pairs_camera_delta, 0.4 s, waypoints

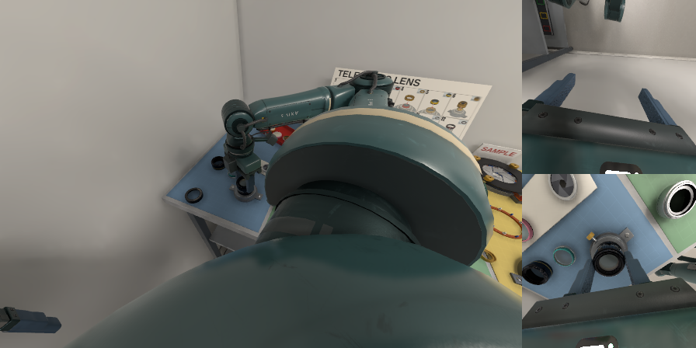R -49 24 522, 0 68 73, 59 59 -55, 51. L -350 264 226, -1 69 73, -53 61 -58, 110. Base. Head -58 47. Camera 1304, 0 -68 -73

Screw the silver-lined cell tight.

R: rotation rx=+0.0 ry=+0.8 rz=+0.9 grip=+15 | base forward=+0 left=+0 turn_left=+0.0
